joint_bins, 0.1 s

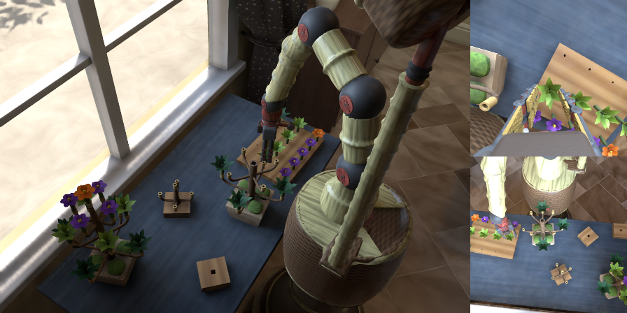R joints 26 17 40 106 0 17 -55, 427 -194 120, 0 0 -100, 48 -88 0, 46. Torso joints 252. Base. Camera -83 839 1390, 36 -56 -75, -82 -56 3

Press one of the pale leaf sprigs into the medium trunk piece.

124 121 124 131 128 136 129 81 128 128 128 128
